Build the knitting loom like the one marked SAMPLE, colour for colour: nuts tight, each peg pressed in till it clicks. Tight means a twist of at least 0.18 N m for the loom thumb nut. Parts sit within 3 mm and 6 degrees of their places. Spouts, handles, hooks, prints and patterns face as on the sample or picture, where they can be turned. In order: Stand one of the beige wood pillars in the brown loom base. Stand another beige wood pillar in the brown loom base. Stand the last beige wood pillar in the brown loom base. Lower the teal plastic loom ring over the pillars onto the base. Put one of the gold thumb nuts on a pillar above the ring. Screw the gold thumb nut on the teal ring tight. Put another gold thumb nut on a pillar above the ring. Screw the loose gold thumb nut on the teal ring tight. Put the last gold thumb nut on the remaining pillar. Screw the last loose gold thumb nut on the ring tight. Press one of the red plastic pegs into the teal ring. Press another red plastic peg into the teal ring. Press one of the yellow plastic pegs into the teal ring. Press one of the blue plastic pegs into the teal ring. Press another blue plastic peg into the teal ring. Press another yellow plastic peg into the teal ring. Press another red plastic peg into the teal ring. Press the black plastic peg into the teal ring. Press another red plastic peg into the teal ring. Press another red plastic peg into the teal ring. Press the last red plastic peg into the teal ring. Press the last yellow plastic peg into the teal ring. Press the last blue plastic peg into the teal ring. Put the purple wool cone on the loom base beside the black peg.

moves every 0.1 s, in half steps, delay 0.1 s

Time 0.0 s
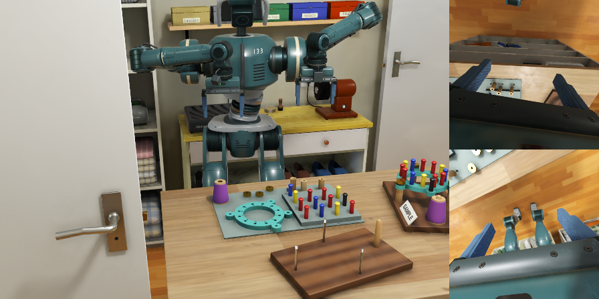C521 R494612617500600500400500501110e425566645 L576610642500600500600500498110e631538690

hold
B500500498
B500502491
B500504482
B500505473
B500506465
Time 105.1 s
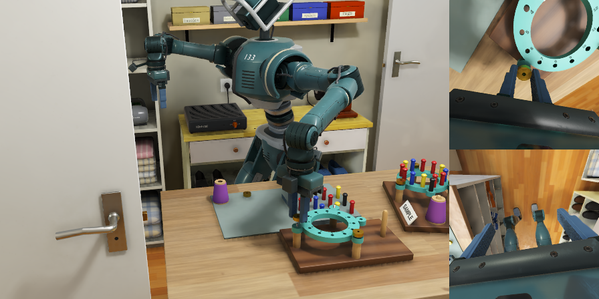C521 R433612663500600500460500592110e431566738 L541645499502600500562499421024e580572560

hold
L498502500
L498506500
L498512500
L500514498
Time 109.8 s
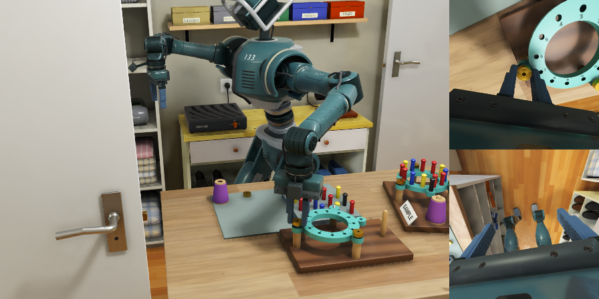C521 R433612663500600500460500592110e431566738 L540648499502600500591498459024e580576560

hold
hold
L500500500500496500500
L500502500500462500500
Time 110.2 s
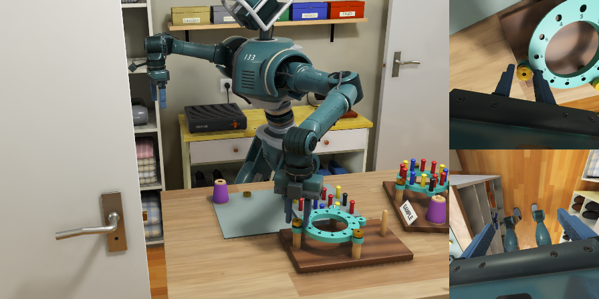C521 R433612663500600500460500592110e431566738 L540648499502600500591498459033e580576560

L498502500500420500500
L498502500500394500500
L500500500500390500500
L500498500500388500500
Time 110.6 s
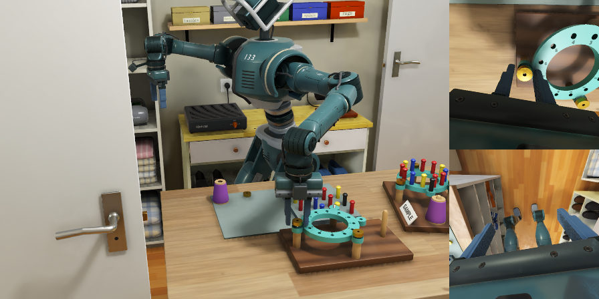C521 R433612663500600500460500592110e431566738 L540648499502600500600498505033e580576560

L500498500500388500500
L500498500500386500500
L500498500500388500500
L500498500500386500500
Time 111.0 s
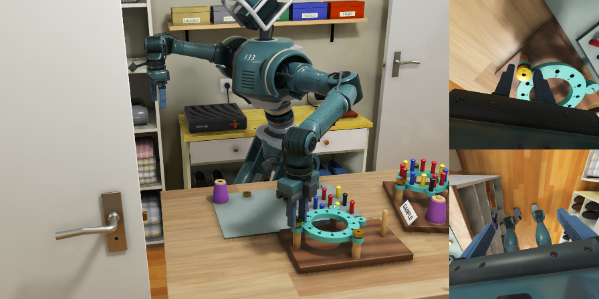C521 R433612663500600500460500592110e431566738 L540648499502600501565498576033e580576560

L500500500500388500500
L500500498498388500500
L500500500498388500500
L500500500500388500500
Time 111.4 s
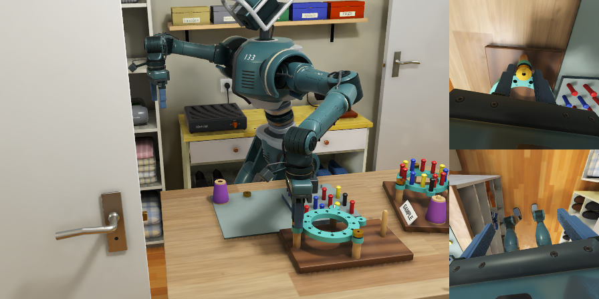C521 R433612663500600500460500592110e431566738 L540648499502600500490500600033e580575560

L500500500500388500500
L500500500500388500500
L500500500500388500500
L500500500500386500500
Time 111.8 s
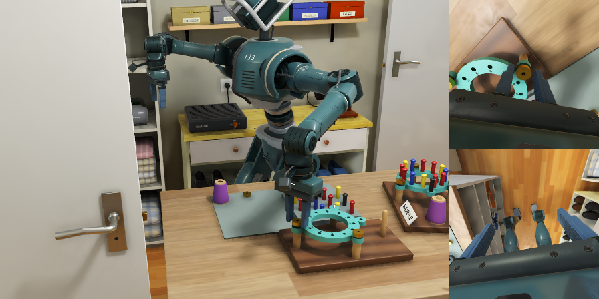C521 R433612663500600500460500592110e431566738 L540648499502600500428501570033e580575560

L500500500500388500500
L500500500500388500500
L500500500500388500500
L500500500500386500500
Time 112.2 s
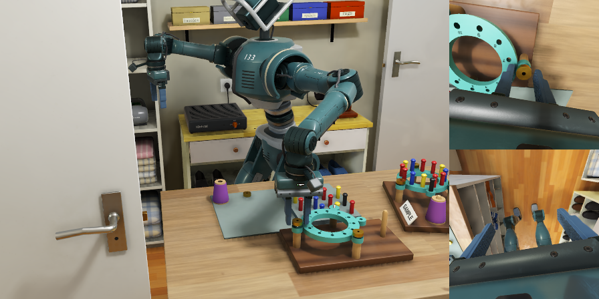C521 R433612663500600500460500592110e431566738 L540648499502600500401502487033e579574560

L500500500500386500500
L500500500500386500500e502506500
L500500500500386500500
L500500500500386500500
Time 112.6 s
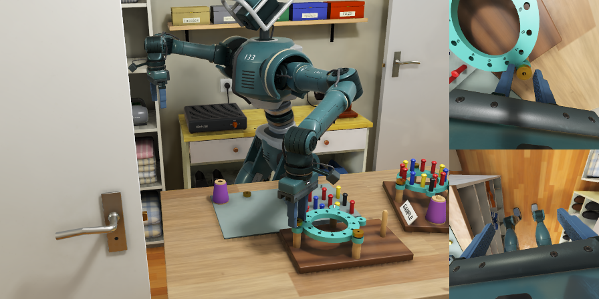C521 R433612663500600500460500592110e431566738 L540648499502600500441501419033e579574560

L500500500500388500500
L500500500500388500500
L500500500500390500500
L500500500500424500500
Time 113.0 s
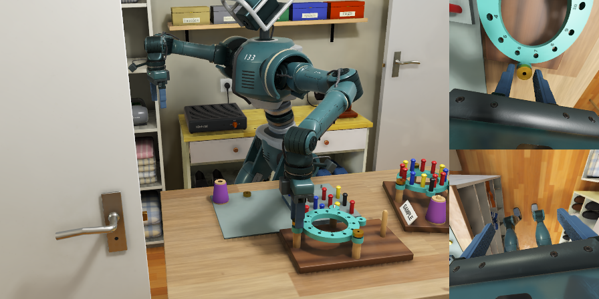C521 R433612663500600500460500592110e431566738 L540648499502600500519500402033e579574560

L500500500500466500467
hold
L500500500
hold
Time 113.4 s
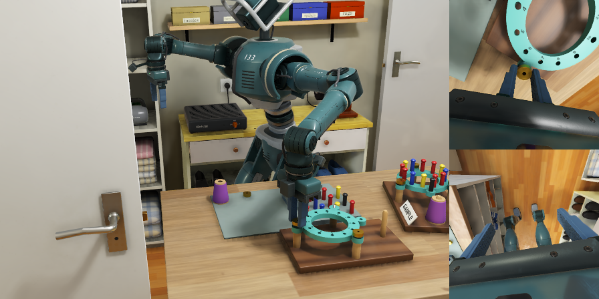C521 R433612663500600500460500592110e431566738 L540648499502600500551499414024e579573560

L500500500500504500500
L500500500500538500500
L500502500500580500500
L500502500500604500500
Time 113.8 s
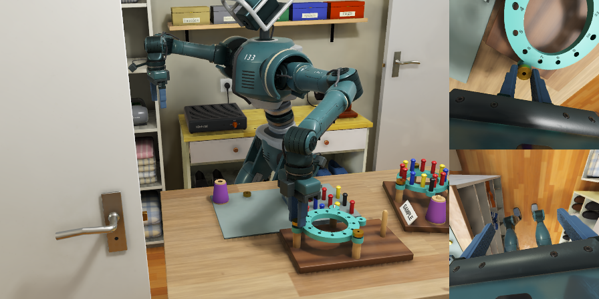C521 R433612663500600500460500592110e431566738 L540648499502600500548499412023e579573560

L500502500500612500500
L500502500500612500500
L500502500500612500500
L500502500500612500500
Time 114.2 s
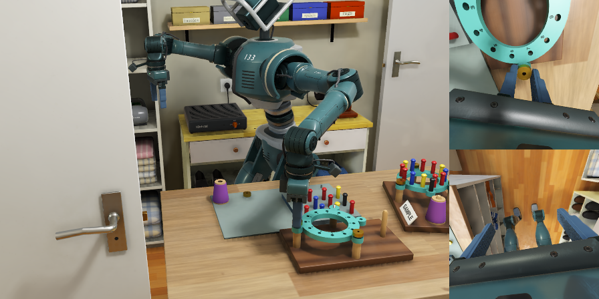C521 R433612663500600500460500592110e431566738 L540648499502600500467501406023e579574560

L498502500500614500500
L498502500500612500500
L500502500500614500500
L500502500500612500500
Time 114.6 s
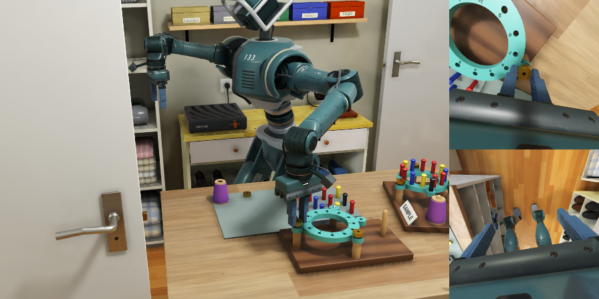C521 R433612663500600500460500592110e431566737 L540648499502600500409502459023e580575560

L498502500500614500500
L498502500500612500500
L498502500500612500500
L498502500500612500500
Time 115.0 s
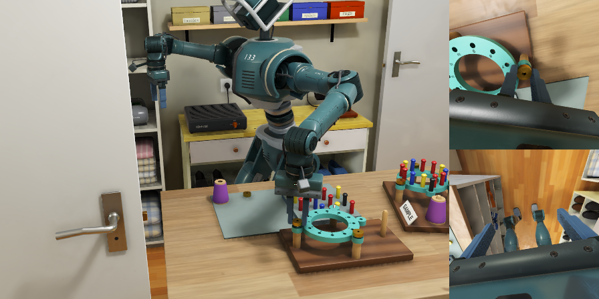C521 R433612663500600500460500592110e431566738 L540648499502600500407502538023e580575560

L498502500500614500500
L498502500500614500500
L498504500500614500500
L498504500500614500500
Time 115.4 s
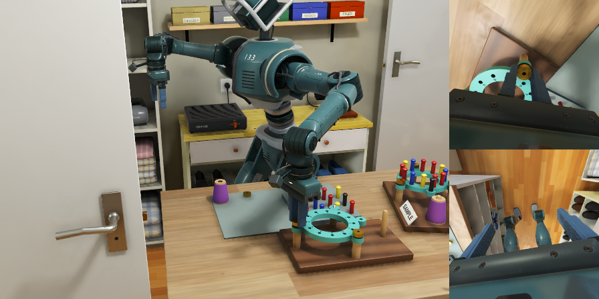C521 R433612663500600500460500592110e431566738 L540648499502600501463500593023e580576560

L498504500500612500500
L498504500500614500500
L498504500500614500500
L498504500500614502500
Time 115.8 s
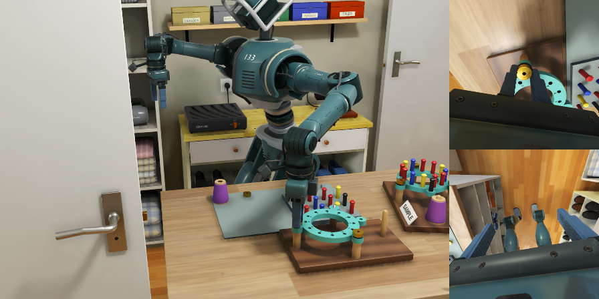C521 R433612663500600500460500592110e431566738 L540648499502600500541499591023e580576560

L498504500500614502500
L498504500500614500500
L498504500500612500500
L498504502500612500500
